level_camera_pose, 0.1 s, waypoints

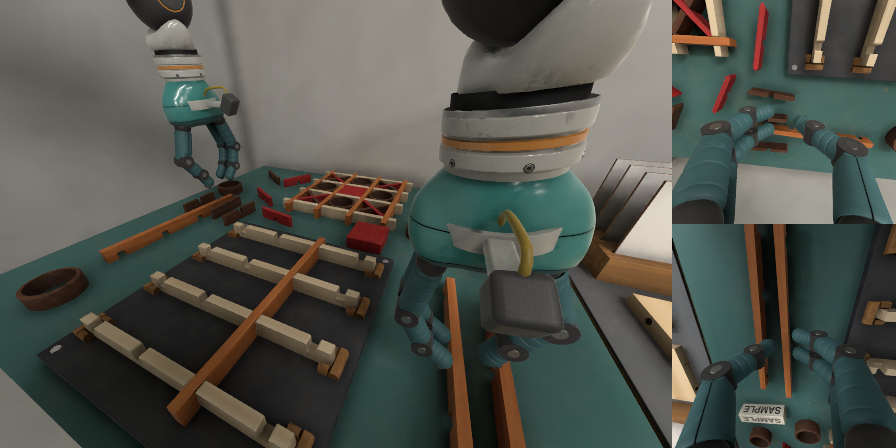R 105 181 118, 13 99 -4, -93 13 34, 19, tips 0 -18 146, 12 17 147, -12 17 147. L -217 138 416, 2 100 7, -40 7 -91, 20, tips 0 19 145, 12 -18 147, -12 -18 147. Base. Head 10 30. Camera 1059, 0 50 87, 100 0 0
R526545280513599496407513534019t500500500i500500500m500500500 L446535354502600507460507409020t500500500i500500500m500500500 B500500500 E500500

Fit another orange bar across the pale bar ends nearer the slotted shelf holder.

R526548280511599496407512534019t500499500i500501500m500501500 L446535354502600507459507409021t500500499 E500498
